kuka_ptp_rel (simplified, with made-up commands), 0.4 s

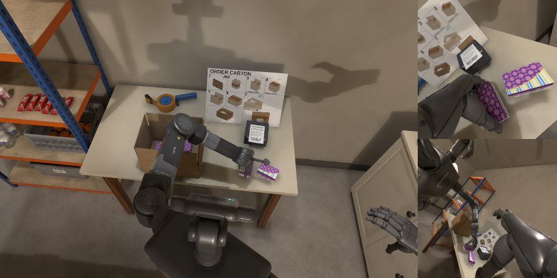R joints 44 73 -33 77 -22 95 99, 381 -362 1171, 0 71 -71, 0 71 71, 96, tips 15 -36 106, 21 130 107, 4 131 108, -12 131 105, -30 124 85. L joints 84 29 -120 89 -134 55 -75, 529 152 849, -7 -10 -99, -94 -33 10, 93, tips 16 8 124, 21 -100 125, 4 -100 125, -12 -99 121, -27 -96 107. Torso joints 376. Base. Camera -130 -96 2047, 46 34 -82, 60 -80 0

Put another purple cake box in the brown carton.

R: PTP_REL {A1 -0.24, A2 -0.12, A3 0.38, A4 -0.06, A5 -0.15, A6 0.09, A7 0.09}
L: PTP_REL {A1 10.35, A2 3.72, A3 3.18, A4 7.87, A5 9.86, A6 7.05, A7 -4.83}
L: GRIP(79.1)
L: SET_thumb({thumb_x -1.0, thumb_y 2.1, thumb_z -0.2})
L: SET_index({index_x 0.0, index_y -2.2, index_z -0.5})
L: SET_middle({middle_x 0.0, middle_y -1.3, middle_z 0.8})
